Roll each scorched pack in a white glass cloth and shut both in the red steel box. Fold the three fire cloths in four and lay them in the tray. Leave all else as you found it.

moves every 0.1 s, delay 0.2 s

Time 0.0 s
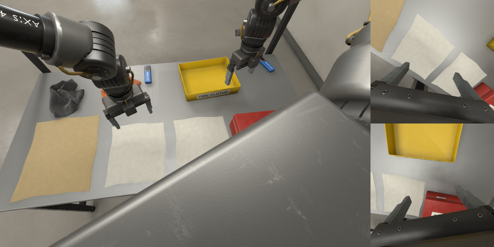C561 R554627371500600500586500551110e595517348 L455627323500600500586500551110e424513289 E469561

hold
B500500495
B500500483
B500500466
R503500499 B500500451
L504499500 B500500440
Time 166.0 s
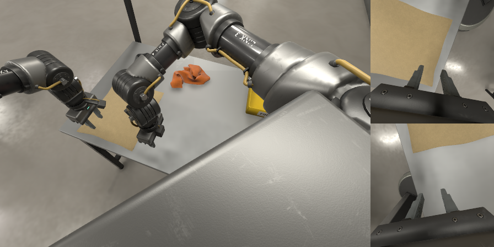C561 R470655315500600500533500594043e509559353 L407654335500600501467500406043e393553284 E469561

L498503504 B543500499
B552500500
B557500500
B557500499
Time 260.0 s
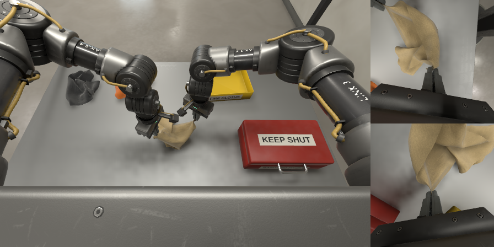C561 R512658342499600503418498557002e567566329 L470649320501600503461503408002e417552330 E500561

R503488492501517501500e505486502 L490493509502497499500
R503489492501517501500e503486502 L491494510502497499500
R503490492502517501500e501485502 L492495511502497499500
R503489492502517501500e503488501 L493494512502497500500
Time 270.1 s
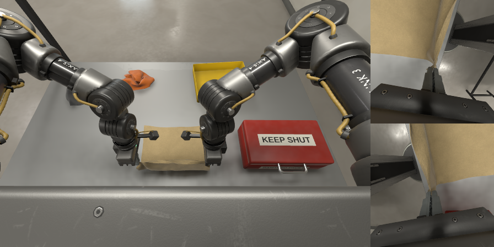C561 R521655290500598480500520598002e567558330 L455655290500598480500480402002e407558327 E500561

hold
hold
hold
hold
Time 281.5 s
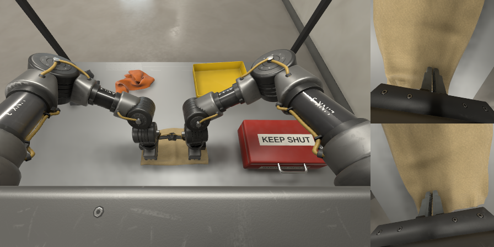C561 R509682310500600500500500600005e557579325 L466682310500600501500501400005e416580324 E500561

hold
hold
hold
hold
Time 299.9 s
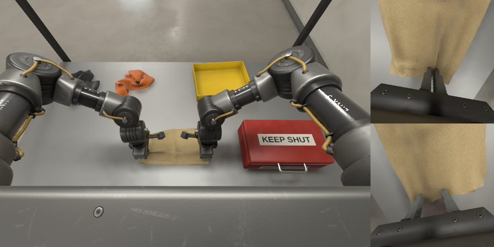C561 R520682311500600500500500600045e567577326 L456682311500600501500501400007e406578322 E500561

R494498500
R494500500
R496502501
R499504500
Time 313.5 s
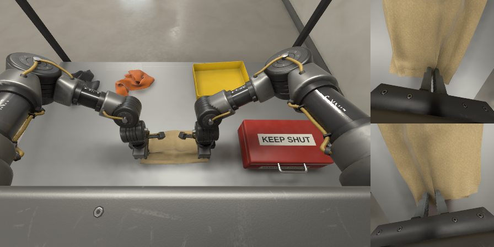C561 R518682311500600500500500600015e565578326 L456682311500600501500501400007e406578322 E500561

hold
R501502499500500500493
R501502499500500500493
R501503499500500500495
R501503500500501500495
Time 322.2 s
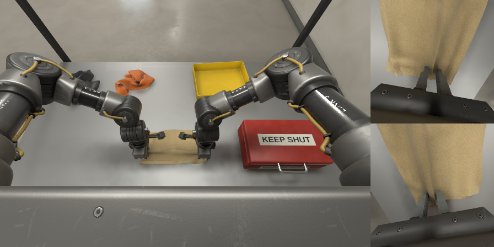C561 R518682310500600500500500600027e566578326 L456682311500600500500500400026e406578322 E500561

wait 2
R500502500500500500508 L500502501500500500508
hold
R501501501
hold
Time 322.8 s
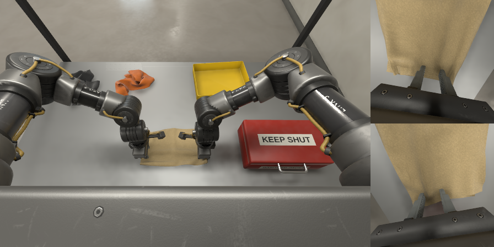C561 R518682311500600500500500600037e566578326 L456682311500600500500500400035e406578322 E500561

hold
R500502500
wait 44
R500501500500500500508 L500502501500500500507
R500502501
hold
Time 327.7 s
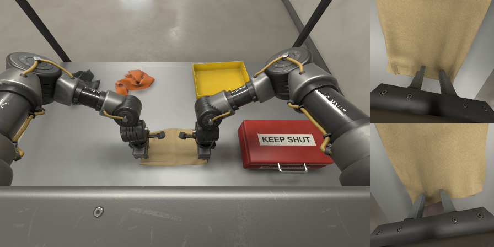C561 R518682311500600500500500600037e566578326 L456682311500600500500500400035e406578322 E500561

hold
R500502500500500500509 L500502500500500500508
R500502501 L500502501
hold
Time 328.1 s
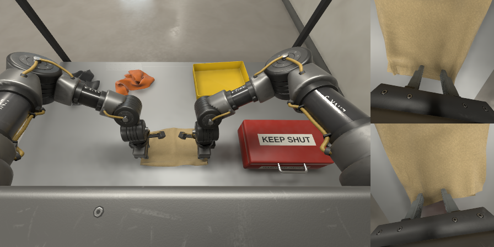C561 R518682311500600500500500600050e566578326 L456682311500600500500500400047e407578322 E500561

hold
R501501501500500500503 L499501501500500500504
R501498501 L499499501
R501494502 L500494501
R500487503 L500487502
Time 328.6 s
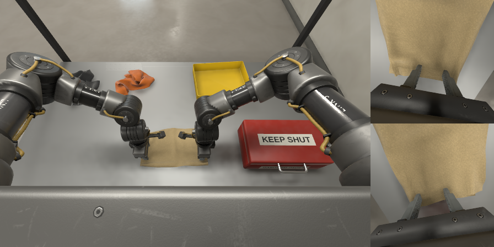C561 R518682311501600500500500600055e566578326 L456682312500600500500500400052e407577322 E500561

R500481504500500500497 L501481501
R500478507 L501478500
R500477511500500500495e502477506 L502477498
R499475516 L503475497
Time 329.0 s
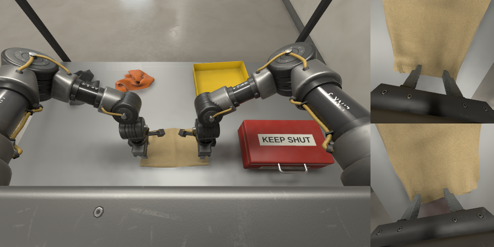C561 R518676312501600500500500600056e567573327 L456676312500600500500500400053e406573323 E500561

R499477516 L503477497500500500497
R500482512 L503482498
R500489507 L502489498
R500494504 L501495499
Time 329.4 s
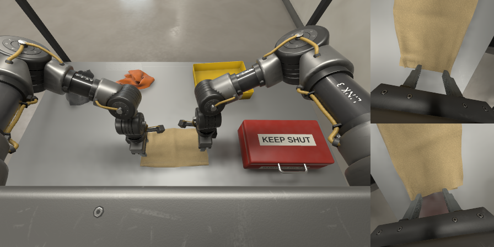C561 R518667318500600500500500600051e568564329 L457667311500600500500500400052e406567325 E500561

hold
hold
hold
hold
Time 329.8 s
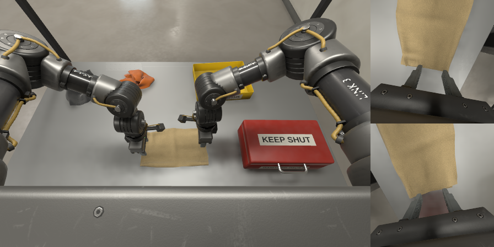C561 R518665319501600500500500600051e568563329 L458665311500600500500500400050e407566325 E500561

hold
R500501497 L501500502500502500500
R500501494500500500496 L501500505500505500500
R500500489 L502500511500510500500e503494502
R499500486501500500494 L503500515500514500503
R498500483 L504499517500516500500
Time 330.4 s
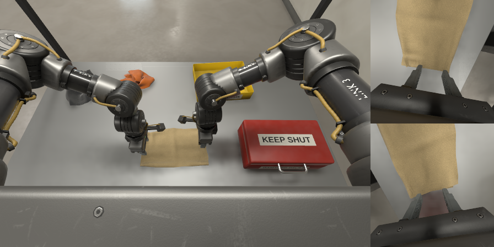C561 R518665318501600500500500600051e568564329 L458665312500600500497500400050e407566325 E500561

R497500482501500500500 L505500517500517500500
R496499483501500500500 L506500517500518500500
R495500484501500500496 L506500517500518500500
R495500485501500500500 L507499516500518500500
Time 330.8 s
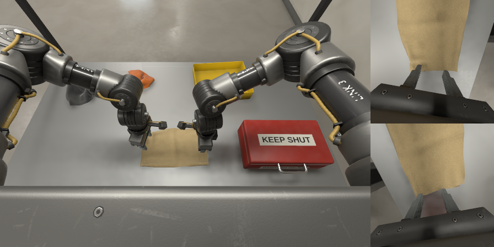C561 R517665312500600501500499600045e566565329 L459665318500600500477500403053e408564326 E500561

R494500486501500500500 L508500514501518500500
R494500487 L508500512500518500500
R493500488501500500495 L508500511500518500503
R493500489 L509500510500517500500e513493504
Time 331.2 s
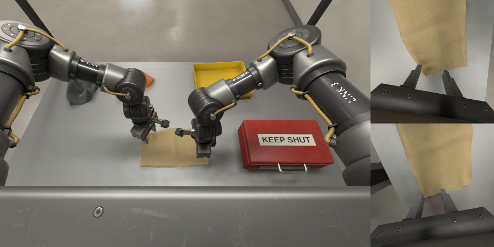C561 R515665306500600503500497600041e562567329 L462665324500600500453500412053e412562327 E500561

R492500491501500500500 L509500509501517500500
R492500492501500500500 L510499507500518500500
R492500493501500500500 L510500505500518500500
R490500494 L511501504499517500500
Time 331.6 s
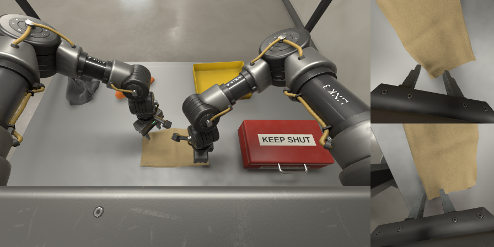C561 R512665302501600504500496600036e557568328 L466665328500600500434500425056e416560329 E500561

R488501495e485500498 L512501503499517499500
R485502495e483499498 L515502502499517499500
R483502496 L516503502499518499500
R481503496 L518504502498518499500
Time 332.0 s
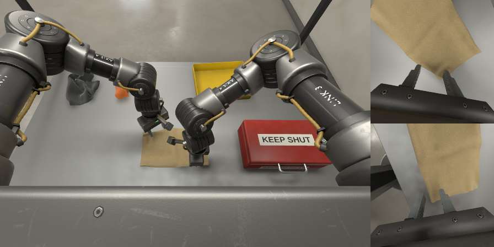C561 R508666300501600505500495600036e550568327 L470666330500600499416500446056e422559330 E500561

R480504496 L518505501498518499500
R480505496 L519506501498517500500
R479505497 L518507501499517500500
R480505498 L517507501499518499500
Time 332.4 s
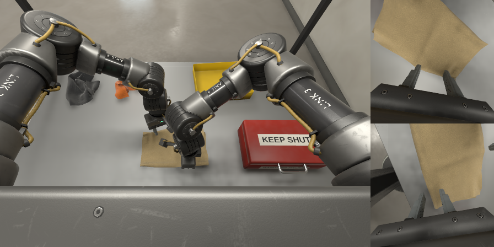C561 R500667298501600505500495600036e543570325 L477668331501600496405500468056e430560330 E500561

R481506498 L515508500498517499500
R483507498 L512508500498515499500e511512498
R485509499 L510509500499513500500
R488512500 L507511500500508500500
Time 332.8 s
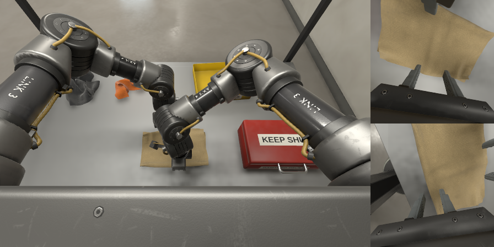C561 R493669297501600505500495600036e536573323 L484671331500600494400500491056e437563330 E500561

R490515500 L506513499
R493513500 L504511499
R496509500e500511497 L502507499
L501504500
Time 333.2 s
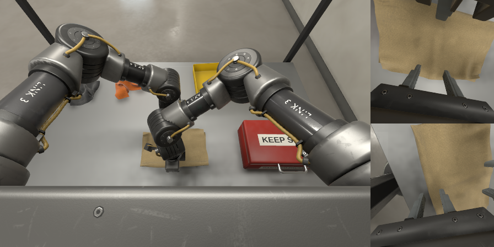C561 R488675297501600505500495600036e533577320 L487675331500600493400500501056e440567329 E500561

hold
hold
R500500500
hold
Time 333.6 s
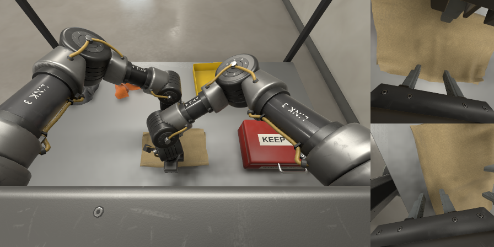C561 R487676297501600505500495600036e533578320 L487676331500600493400500500056e440568329 E500561

R500501500 L500501500
R500503500 L500503500
R500507501 L500506499
R500511501 L500509499
R500512501 L500511499
R500510501e503512496 L500510499
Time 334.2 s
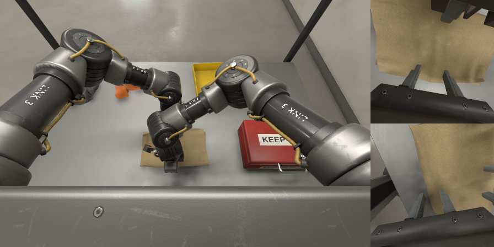C561 R487677297501600505500495600036e533580319 L487678331500600493400500500056e441569329 E500561

R500508501e506513496 L500508500e498511497
R501507500e506513496 L500506500e496512497
R500505500e504509498 L500505500e496510497
hold
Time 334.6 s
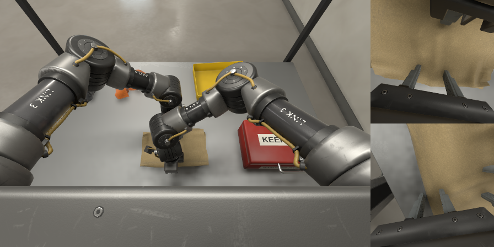C561 R487682298501600505500495600036e535585318 L487682331500600493400500500056e441574327 E500561

R500501500 L500504499
hold
hold
R500501500500500500496 L500504500499500500496
R500501501
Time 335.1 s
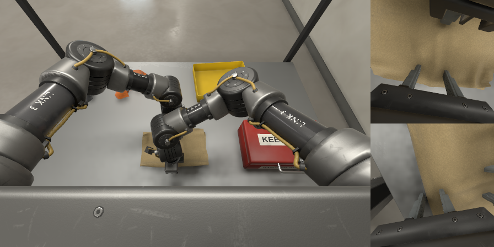C561 R487682298501600505500495600036e536586318 L487682331500600494400500500056e440574328 E500561

hold
hold
R500501501500500500497 L499504499500500500496
hold
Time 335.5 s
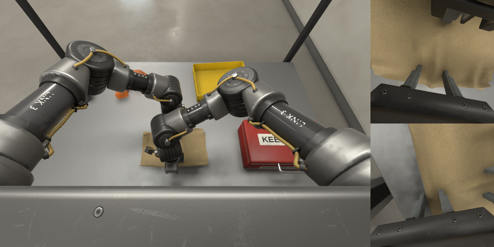C561 R487682298500600505500495600032e535586318 L487682331500600493400500500052e440574328 E500561

R500501502500500500497 L499504499499500500495
L499504499499500500500
hold
L499504500500500500496
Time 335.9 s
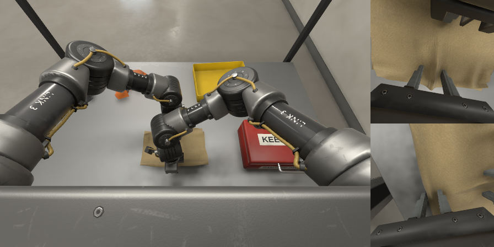C561 R487682298500600505500495600026e536586318 L487682331500600493400500500043e440574328 E500561

R500501502
L499504500499500500497
hold
hold
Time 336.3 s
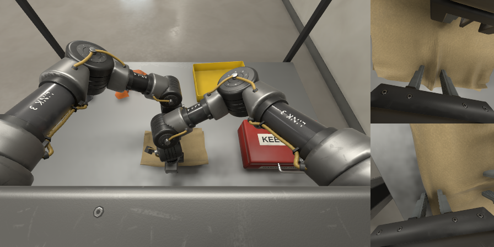C561 R487682298500600505500495600026e536586318 L487682331500600494400500500037e440574328 E500561

hold
hold
hold
L499504500500500500503
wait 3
L499504500500500500503
hold
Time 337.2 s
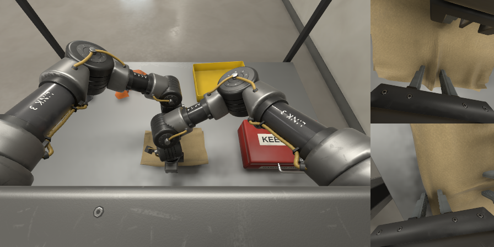C561 R487682299500600505500495600026e536586318 L487682331500600494400500500040e440574328 E500561

L499504500499500500497
hold
hold
hold
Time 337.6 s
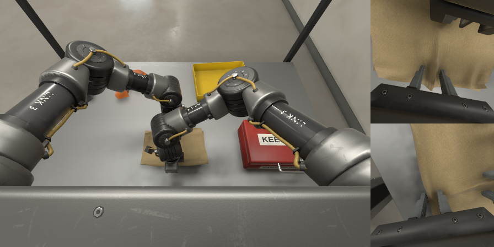C561 R487682299500600505500495600026e536586318 L487682331500600493400500500037e440574328 E500561

hold
hold
L499504500500500500503
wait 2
L499504500500500500497
hold
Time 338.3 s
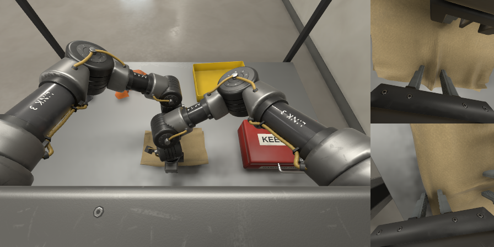C561 R487682298500600505500495600026e536586318 L487682331500600494400500500040e440574328 E500561

hold
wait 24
R500501501500500500497 L499504499499500500497
L499503499499500500496
L499503500499500500508
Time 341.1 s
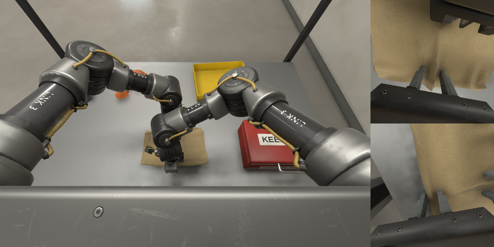C561 R487682299500600505500495600026e536586318 L487682331500600494400500500037e440574328 E500561

hold
R500501501500500500497 L499503500500500500497
hold
R500501502
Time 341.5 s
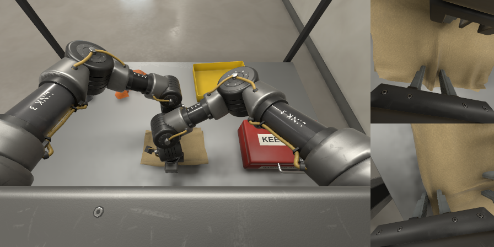C561 R487682299500600505500495600021e536586318 L487682331500600493400500500035e440574328 E500561

hold
R501501501500500500497 L499503500500500500496
R501501501500500500496
L499503500499500500497
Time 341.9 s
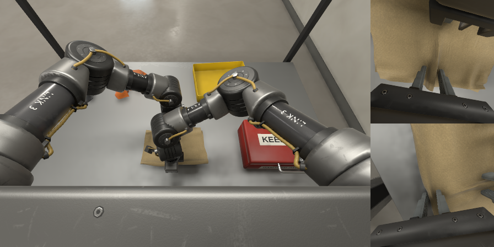C561 R487682299500600505499495600019e536585318 L487682331500600494400500501027e440574328 E500561

R500501501
L500503500500500500497
R500501502
hold
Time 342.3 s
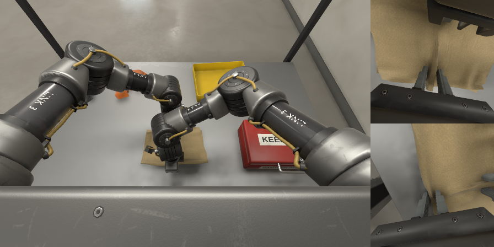C561 R487682299500600505499495600018e536585318 L487682331500600493400500501022e440574328 E500561

hold
hold
R500501501500500500497 L499503500499500500496
hold
hold
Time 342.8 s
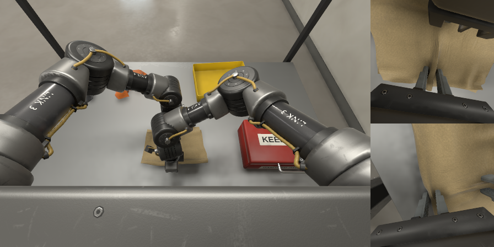C561 R487682299500600505499495600018e536585318 L487682331500600494400500501018e440574328 E500561

hold
R501501501500501500497 L499503500500500500495
R501501502500501500496
R500501502500500500500 L500502500
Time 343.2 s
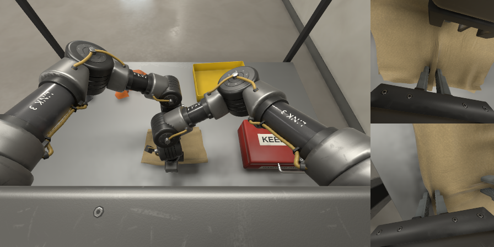C561 R487682299500600505499495600013e536585318 L487682331500600493400500501014e440574328 E500561

hold
R500501502500500500494 L500502500500500500493
R500501503500500500494 L499502500500500500493
R501502503 L499502500500500500495
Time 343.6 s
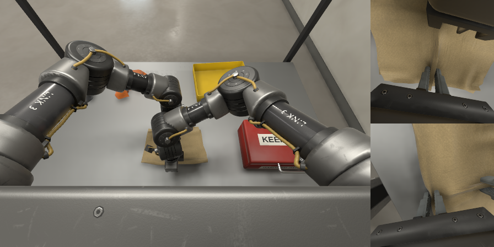C561 R487682300500600505500495600012e536585318 L487682331500600494400500501014e440574328 E500561

L499502500499500500494
L500502500499500500495
hold
L500501500
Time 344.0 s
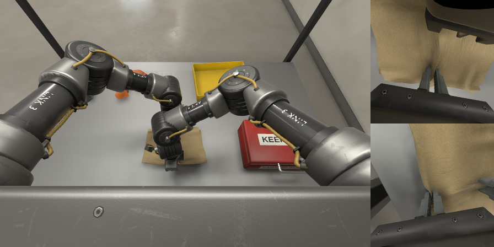C561 R487682300500600505500495600008e536585319 L487682331500600493400500501010e440574328 E500561

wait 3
R501501501 L499500500
R501499501 L499499500
R501495500501500500500 L500496500
R500491500502500500500 L500493500
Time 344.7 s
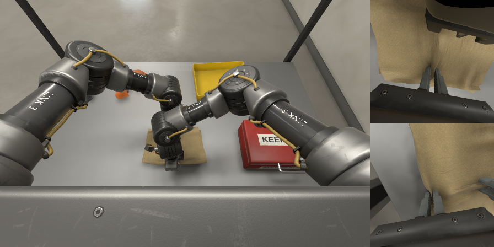C561 R487682300500600505500495600008e536585319 L487682331500600493400500501011e440574328 E500561

R500487500502500500500 L500489499
R500483500502500500500 L500486499
R500478500 L500483500
R500475501 L500481501
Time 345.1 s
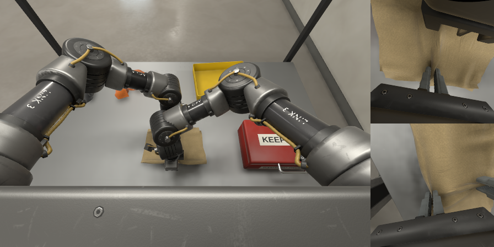C561 R487678300500600508500492600006e536582320 L487679330500600493400500501011e438571328 E500561

R499472502e496475507 L500477502
R500469503e492464508 L500474502
R499467503e493462508 L501472502500499501500
R500467503500499500500e495461507 L500472503500498501500
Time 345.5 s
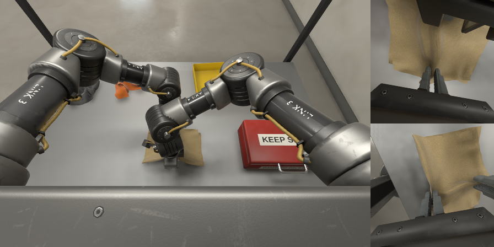C561 R487669301500600509500491600006e535576321 L487672331500600493400500501011e437567329 E500561

R502467505500495500500e497458506 L500471505500495500500
R505467508500491500500 L500470507500492500500
R507468510500489500500 L499470508500489500500
R510469511500489500500 L499469510500489500500
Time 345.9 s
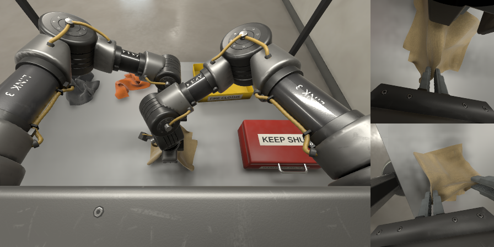C561 R488654303500600509496491599006e534556325 L487659332500600493400500496011e435557331 E500561

R513469513500489499500 L499469511499489500500
R513471513500489499500 L500471511500490500500
R510477511500492500500 L500477509500492500500
R507485508500495500495 L499485506500494500500
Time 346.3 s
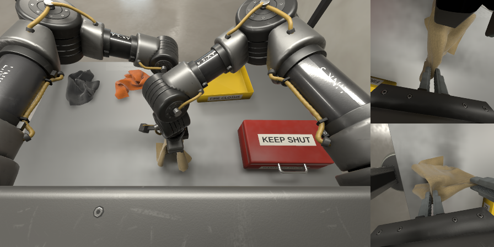C561 R492642307499600509481491598005e541546328 L487647336501600493402500481010e432550331 E500561

R504493504 L499492503
hold
hold
hold
